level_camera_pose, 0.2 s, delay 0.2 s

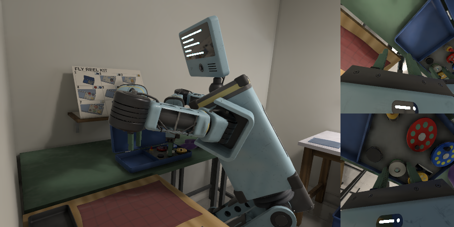R 21 388 1016, 1 100 0, 12 0 99, 49. L -141 300 836, 0 100 0, 38 0 92, 49. Base. Camera 432, 1 18 98, 100 -5 0
R505597504501600500512500599049 L465575459500600500538500592049 B500500500

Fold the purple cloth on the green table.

R505593504501600500512500599049
